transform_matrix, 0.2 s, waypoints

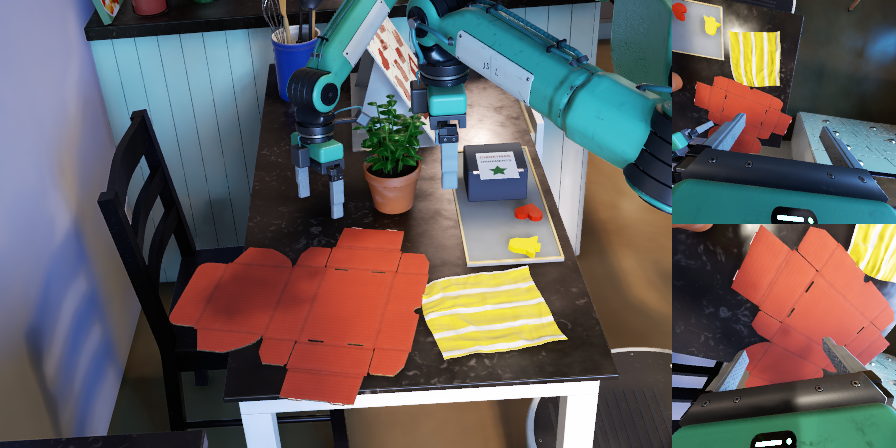R 686 -14 143, 3 16 -99, -55 83 12, 110. L 479 295 399, 0 0 -100, 0 100 0, 110. Base. Camera 559 1400 1043, 6 -83 -56, -100 -2 -8
right matrix: -0.837 -0.547 0.026 0.686 -0.537 0.828 0.163 -0.014 -0.111 0.122 -0.986 0.143; gripper: 0.110
left matrix: -1.000 0.000 -0.002 0.479 0.000 1.000 -0.002 0.295 0.002 -0.002 -1.000 0.399; gripper: 0.110
base: 0.000 0.000 0.000

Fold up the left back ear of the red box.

right matrix: -0.822 -0.569 0.027 0.683 -0.558 0.814 0.162 -0.010 -0.114 0.118 -0.986 0.142; gripper: 0.100
left matrix: -1.000 0.000 -0.001 0.485 0.000 1.000 -0.001 0.294 0.001 -0.001 -1.000 0.394; gripper: 0.070
base: 0.001 0.001 0.000
